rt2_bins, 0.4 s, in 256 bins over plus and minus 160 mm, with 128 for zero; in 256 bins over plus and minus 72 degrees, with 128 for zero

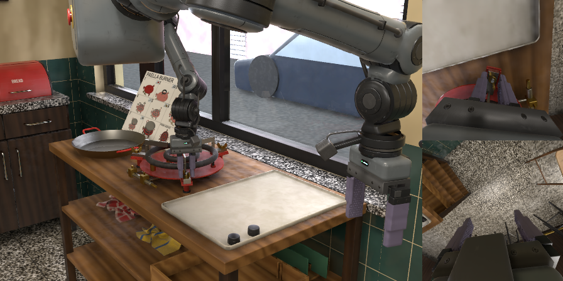R 336 -519 1117, 0 0 -100, 0 -100 0, 94. L 229 291 921, 0 0 -100, -99 11 0, 26. Base. Camera -124 -1126 1484, 28 91 -30, 95 -30 -1

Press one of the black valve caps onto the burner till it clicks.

0 128 128 128 128 128 128 0 128 126 144 128 128 130 184 128 128 128
